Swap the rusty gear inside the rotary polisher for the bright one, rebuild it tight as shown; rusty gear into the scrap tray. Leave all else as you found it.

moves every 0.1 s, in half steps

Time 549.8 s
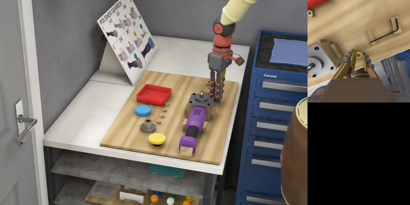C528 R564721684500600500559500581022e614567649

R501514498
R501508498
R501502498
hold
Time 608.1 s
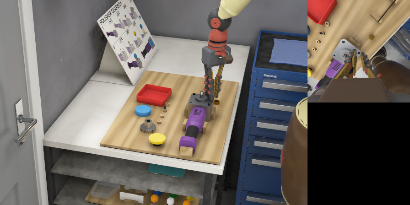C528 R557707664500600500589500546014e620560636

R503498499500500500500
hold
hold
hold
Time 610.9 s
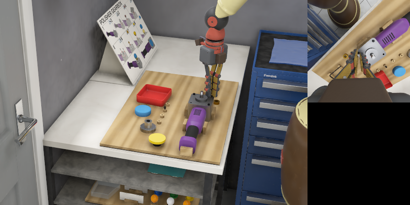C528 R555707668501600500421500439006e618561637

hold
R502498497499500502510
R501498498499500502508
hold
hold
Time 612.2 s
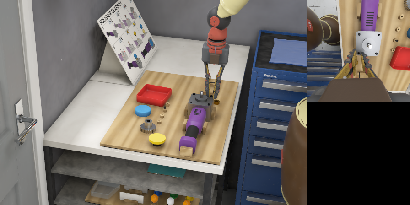C528 R556707668500600500403500526014e619561637

R508498495501618498500
R508498495500618500500
R506496494500618500500
R506496494500618500500
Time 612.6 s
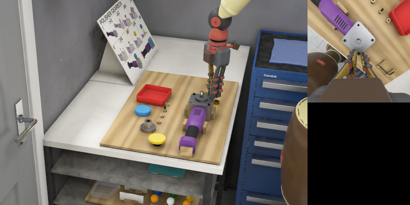C528 R557707667500600500454500589014e620560637

R503496495500618500500
R502498494500620500500
R502498494500620500500
R500498493500618500500
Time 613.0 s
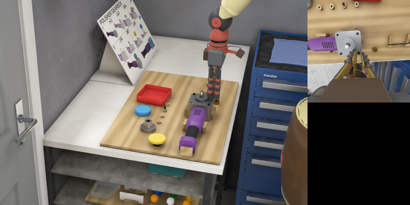C528 R558707665500600500535500594014e620560636

R496496495502618501500
R496498495500618500500
R498496496499594502500
R501496498499550502500
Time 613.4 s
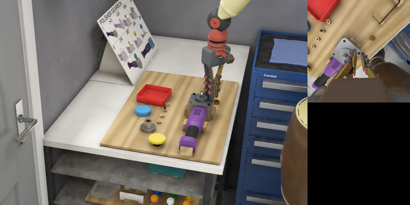C528 R556707665500600500588500548014e620560636

R503496499
hold
hold
R501498498500500500486
hold
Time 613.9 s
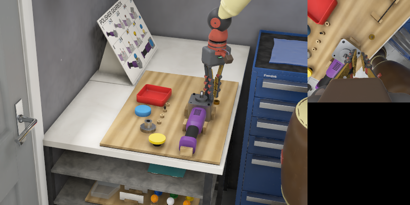C528 R556707664500600500589500546014e620560636

hold
hold
hold
hold
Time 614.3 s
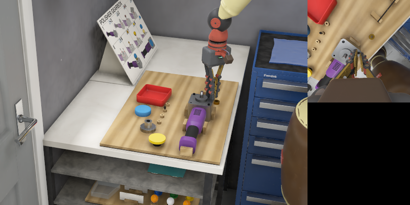C528 R557707664500600500589500546007e620560636

hold
hold
R502496501500492500500
R503496502500454500500
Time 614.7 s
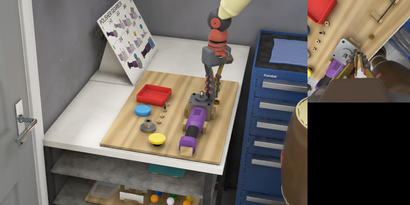C528 R557707664500600500588500547006e620560636

R505496503500412500500
R506496506500386500500
R504496505500380500500
R503496507500380500500
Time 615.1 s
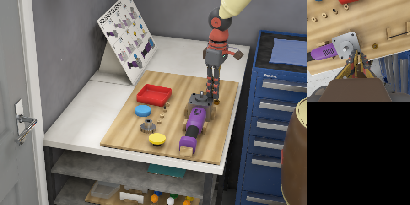C528 R557707665500600500537500593006e620560636

R501496506502382501500
R498498506502382501500
R498498506500380500500
R497498505500380500500
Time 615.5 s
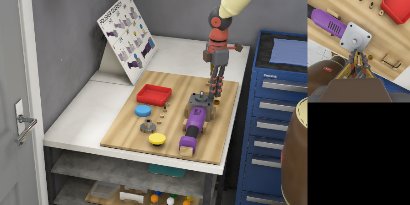C528 R557707667501600500456500590006e620561637

R496498502499380502500
R494498501501382503500
R494498501499382502500
R494498498500380500500
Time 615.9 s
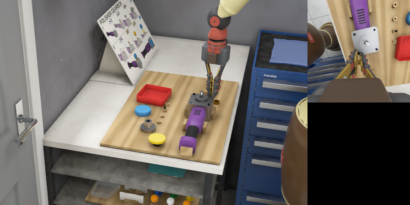C528 R556707668500600500404500529006e619561637

R495498497500380500500
R496498495501382503500
R496498495499390502500
R499498494499428502500
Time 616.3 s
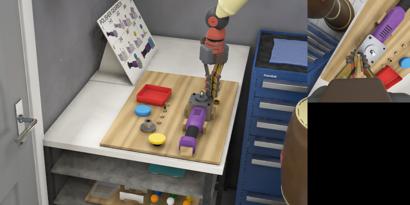C528 R555707668500600500413500450006e618561637

R500498496500470500500
hold
hold
R502498497499500502510
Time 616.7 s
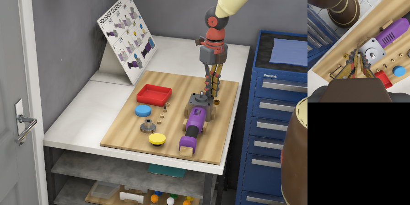C528 R555707668500600500421501439006e618561637

R502498497499500502508
hold
hold
hold
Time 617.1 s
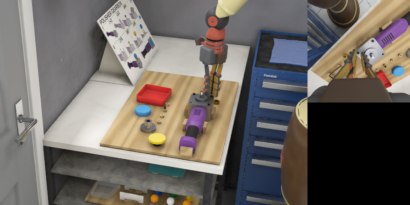C528 R554707667500600500421500438014e618561637

hold
R504498500500508500500
R506496502500546500500
R508496503500590500500
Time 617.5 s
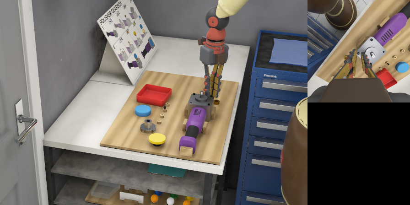C528 R555707667500600500410500456014e619561637

R508496503500614500500
R509498501500618500500
R508498498500618500500
R509498496500618500500
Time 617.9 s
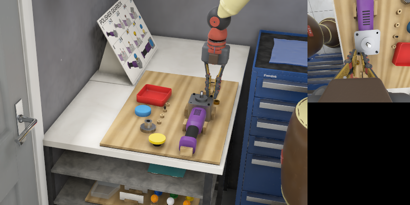C528 R556707667500600500407500536014e619561637

R508496495500618500500
R508496495500618500500
R505496496500618500500
R504498493500618500500
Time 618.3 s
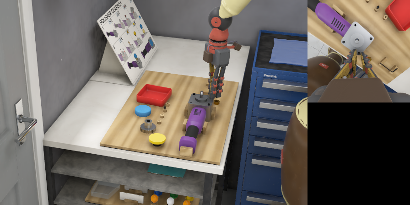C528 R557707667500600500463500593014e620560636

R503498492500620500500
R503498492500620500500
R502496494500618500500
R499496494499618502500
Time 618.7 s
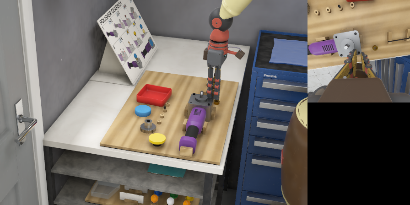C528 R558707665500600501544499590014e620560636

R493498496499618502500
R495498497500612500500
R499498497500572500500
R501496498500530500500
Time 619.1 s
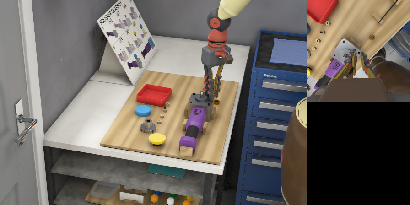C528 R556708664500600500588500547014e620561636

hold
R503496499
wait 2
R502498501500500500486
hold
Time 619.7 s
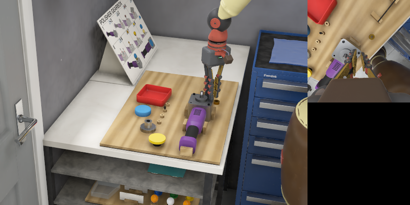C528 R556707664500600500589500546014e620561636

hold
R503496499
hold
hold
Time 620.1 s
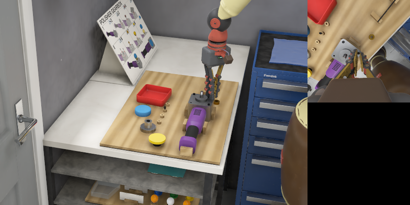C528 R557708665500600500589500546007e620561636

hold
hold
R503496499499492502500
R504496500499454502500
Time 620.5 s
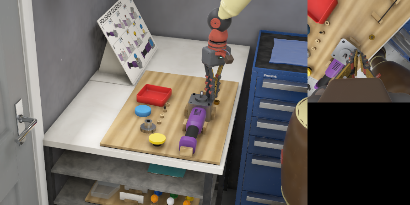C528 R557708665500600500587500550006e620560636

R505496503500412500500
R505496503500388500500
R504496505500382500500
R504496505500380500500
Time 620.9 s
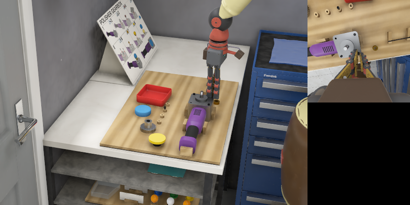C528 R557707666500600499527501596006e620560636

R501496506502380501500
R501496506502382501500
R500496504502382501500
R498496503502382501500
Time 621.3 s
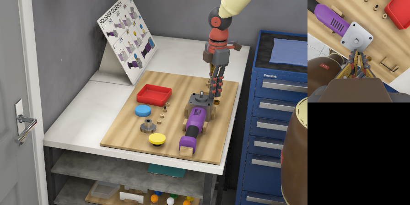C528 R557707667500600500447500585006e620561637

R496496502502382501500
R496496502500382500500
R494496501500380500500
R496496500500380500500
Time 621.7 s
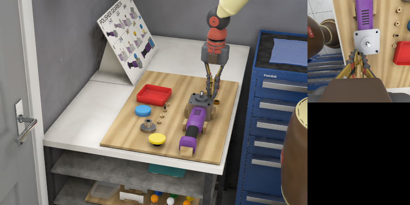C528 R556707668501600500402501518006e619561637

R494496498501382503500
R495496497501382503500
R496496495499390502500
R498498496500428500500
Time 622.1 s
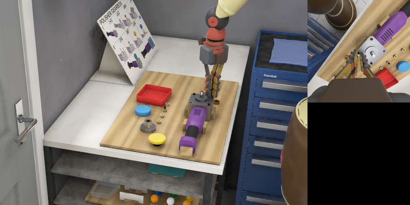C528 R555707668500600500418500443006e618561637

R499498497500470500500
Re490494505
hold
hold
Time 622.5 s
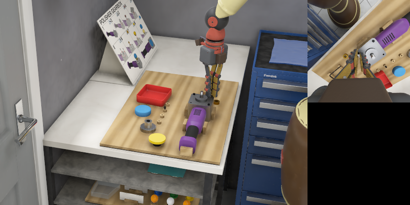C528 R555707667500600500421500438006e618561637

hold
R501498498499502502510
R501498498499500502508
hold
R501498498500502500500
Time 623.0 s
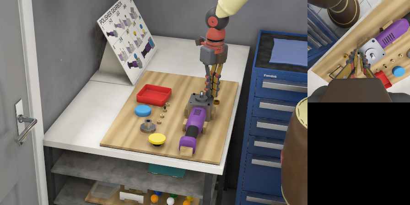C528 R555707667500600500422500438007e618561637

hold
hold
hold
hold
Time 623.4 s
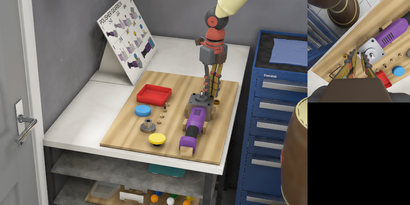C528 R554707667500600500421500439014e618561637

R506498502500526500500
R509498501500570500500
R509498501500604500500
R509498501500616500500
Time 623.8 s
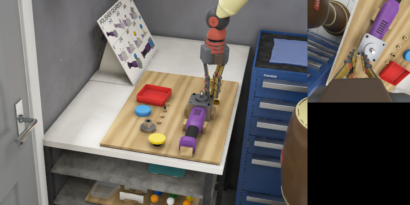C528 R555707667500600500401500485014e618561637

R507496500500618500500
R508496498500618500500
R507496497500618500500
R508498495500618500500
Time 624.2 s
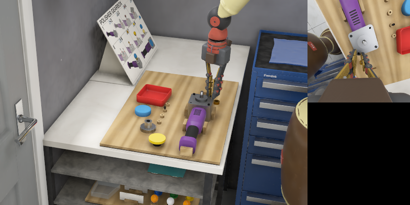C528 R557707667500600500422500563014e619560637

R508498495500620500500
R506498494500620500500
R504496493500618500500
R503496492500618500500
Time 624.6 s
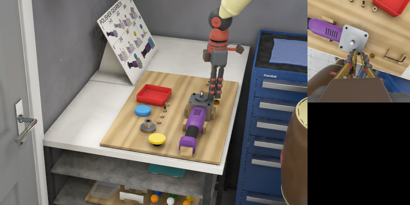C528 R557707666500600500494500600014e620560636

R500496493500618500500
R500498493500618500500
R493496496500618500500
R495498497500618500500
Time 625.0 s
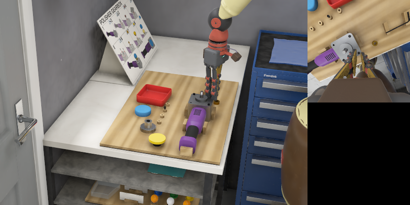C528 R557707665500600500569500572014e620560636

R497498498500594500500
R502498497499550502500
hold
R503496499500502500500
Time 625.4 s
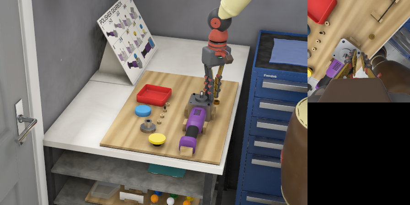C528 R557707664500600500589500546014e620560636

R502496501
hold
R503498499500498500486
hold
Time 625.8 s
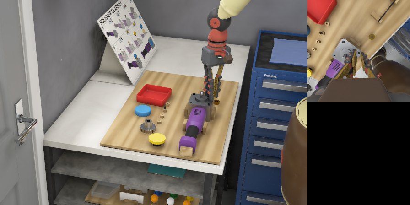C528 R556707664500600500589500546014e619560636

hold
hold
hold
hold
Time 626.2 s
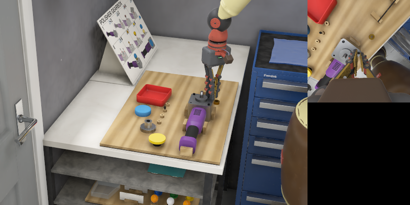C528 R557707664500600500589500546008e619560636

hold
hold
hold
hold
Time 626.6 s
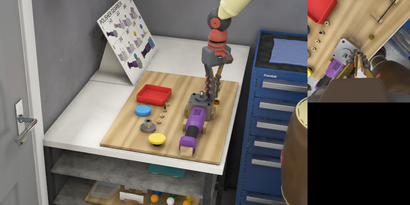C528 R557707664501600500589500546006e619560636

R502496501500494500500
R503496502499454502500
R505496503499412502500
R506496506502386501500
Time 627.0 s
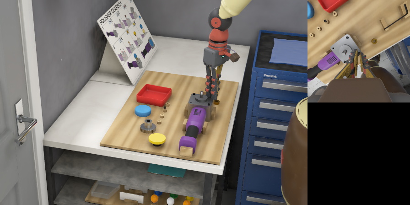C528 R557707665500600499564501577006e620560636

R504496505502382501500
R503496507502382501500
R501496506500382500500
R498498506500382500500
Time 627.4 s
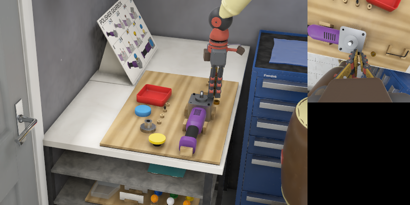C528 R558707666500600499486501599006e620560636

R497498505502382501500
R497498505502382501500
R496498502502380501500
R494498501500380500500
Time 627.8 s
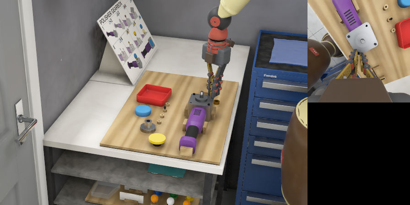C528 R557707668500600500417500556006e619561637

R494498501500382500500
R494498498499382502500
R495498497499382502500
R496498495499382502500
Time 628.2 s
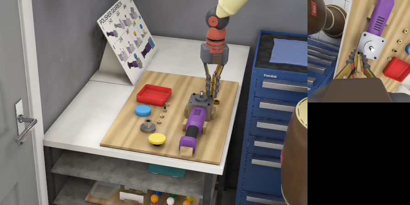C528 R555707668501600500403501477006e618561637

R496498495499390502500
R499498494499428502500
R500498496499470502500
hold
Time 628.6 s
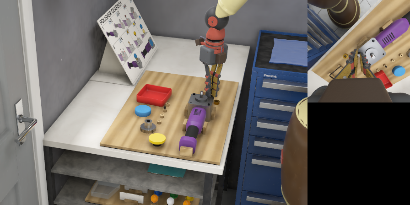C528 R555707668500600500421500438006e618561637

hold
R502498497500502500510
R502498497500502500508
hold
hold
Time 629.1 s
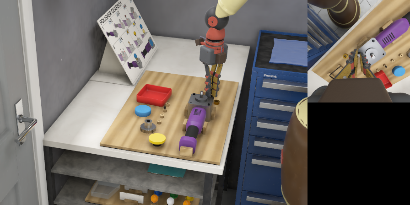C528 R555707668500600500421500438007e618561637

hold
hold
R506500499500508500500
R507500500500546500500
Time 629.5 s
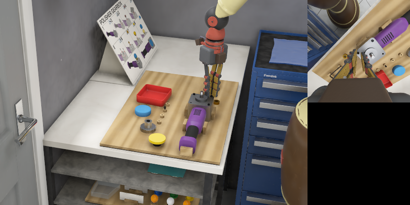C528 R554707667500600500419500442014e618561637

R511500502500590500500
R511500502500616500500
R509496501500620500500
R508496498500618500500
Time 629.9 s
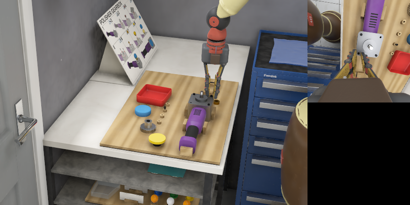C528 R556707668500600500401500516014e619561637

R509496496500618500500
R508498495500618500500
R508498495500618500500
R506498494500618500500
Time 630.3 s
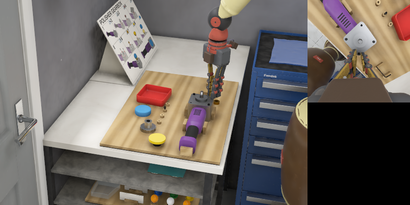C528 R557707667500600500445500583014e620561637

R504496493500620500500
R503496492500620500500
R502498494500618500500
R502498494500618500500
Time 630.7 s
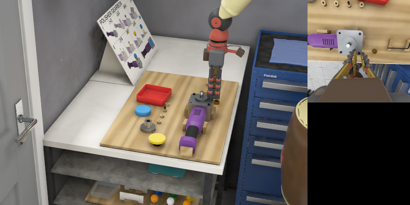C528 R558707665501600500524500597014e620560636

R498496496499618502500
R493498496499618502500
R495498497500612500500
R500498496500574500500
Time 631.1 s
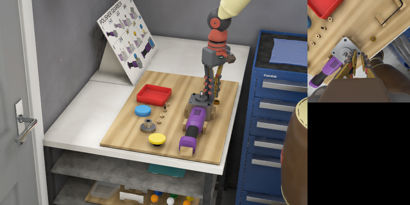C528 R556707665500600500586500551014e620560636

hold
hold
hold
R502496501500500500500
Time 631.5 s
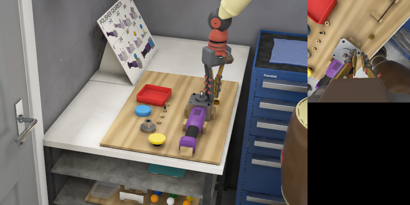C528 R557707664500600500589500546014e620560636

hold
hold
R503498499500500500486
hold
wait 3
